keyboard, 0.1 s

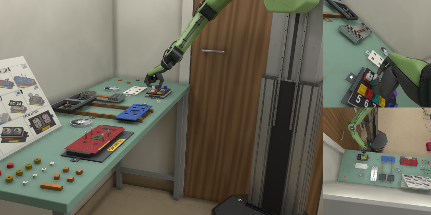R -31 413 1776, -1 99 14, -95 -5 30, 6, tips 17 32 107, 18 60 108, 7 45 63, -10 43 55. Base. Camera 454, 1 28 96, 100 -3 0

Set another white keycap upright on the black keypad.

> d1 f1 w1 e1 x6
